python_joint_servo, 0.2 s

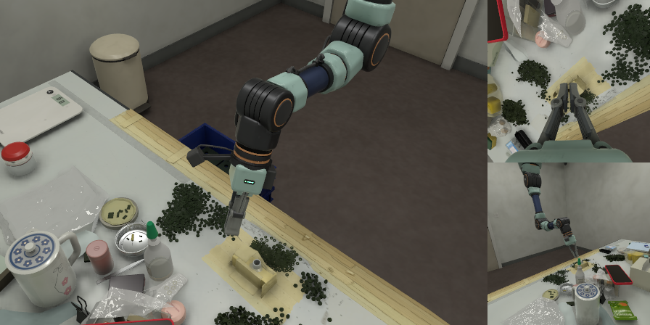R joints 65 4 96 3 -76 46, 207 -413 110, 22 -35 -91, -89 30 -33, 3. Torso joints 366. Base. Camera 647 -597 739, -65 30 -70, 41 91 1
arm.servo_j([1.133, 0.073, 1.667, 0.055, -1.321, 0.805])
arm.gripper.move(0.003)
torso.move(0.366)
base.move(0.000, 0.000, 0.000)

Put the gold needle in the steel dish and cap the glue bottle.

arm.servo_j([1.234, 0.071, 1.675, 0.089, -1.321, 0.874])
arm.gripper.move(0.001)
